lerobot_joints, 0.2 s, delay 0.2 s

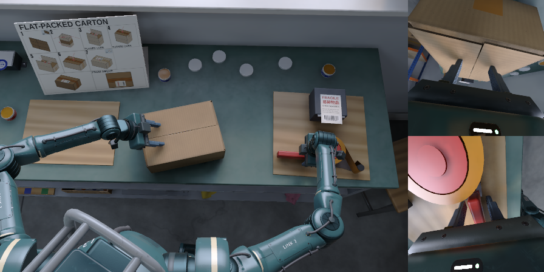R joints 48 64 -67 57 84 -67 -96, 439 -569 27, 1 0 -100, -100 8 -1, 45. L joints 76 27 -99 91 88 -37 -18, 489 -33 130, 15 -62 -77, 98 22 1, 60. Torso joints 489. Base. Camera 123 -194 1265, 30 0 -95, 1 -100 0
{"right_j1.pos": 48.3, "right_j2.pos": 64.5, "right_j3.pos": -67.3, "right_j4.pos": 56.7, "right_j5.pos": 84.3, "right_j6.pos": -66.9, "right_j7.pos": -95.6, "right_grip.pos": 41, "left_j1.pos": 76.0, "left_j2.pos": 27.1, "left_j3.pos": -99.0, "left_j4.pos": 90.8, "left_j5.pos": 87.9, "left_j6.pos": -36.5, "left_j7.pos": -17.6, "left_grip.pos": 55, "t1.pos": 489.1, "forward.pos": 0.0, "left.pos": 0.0, "turn_left.pos": 0.0}

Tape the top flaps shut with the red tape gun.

{"right_j1.pos": 48.3, "right_j2.pos": 64.2, "right_j3.pos": -67.2, "right_j4.pos": 56.2, "right_j5.pos": 84.4, "right_j6.pos": -66.9, "right_j7.pos": -95.9, "right_grip.pos": 0, "left_j1.pos": 75.6, "left_j2.pos": 26.6, "left_j3.pos": -99.3, "left_j4.pos": 90.2, "left_j5.pos": 88.1, "left_j6.pos": -36.7, "left_j7.pos": -17.9, "left_grip.pos": 55, "t1.pos": 488.8, "forward.pos": 0.0, "left.pos": -0.1, "turn_left.pos": 0.0}
